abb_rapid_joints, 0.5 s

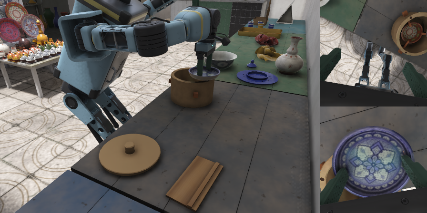R joints 125 32 -88 96 -84 95 -99, 521 -140 172, 0 -1 -100, -27 -96 1, 95. L joints 146 28 -76 91 -62 114 -107, 443 130 402, 0 0 -100, 0 -100 0, 110. Torso joints 388. Base. Camera 564 -1104 514, -21 85 -48, 97 23 -1
T_ROB_R: MoveAbsJ [124.9,31.8,-88.4,96.3,-84.1,95.1,-99.3], vmax, fine, tool0;
T_ROB_R: g_MoveTo 95.3;
T_ROB_L: MoveAbsJ [146.3,28.1,-76.0,91.4,-62.0,114.5,-107.4], vmax, fine, tool0;
T_ROB_L: g_MoveTo 110.0;
Set_torso [387.8];
Set_base [0.0,0.0,0.0];

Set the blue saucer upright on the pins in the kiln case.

T_ROB_R: MoveAbsJ [125.5,26.1,-89.2,104.3,-82.8,92.5,-85.9], vmax, fine, tool0;
T_ROB_R: g_MoveTo 97.8;
T_ROB_L: MoveAbsJ [146.5,28.0,-76.0,91.2,-62.0,114.6,-107.4], vmax, fine, tool0;
Set_torso [386.8];
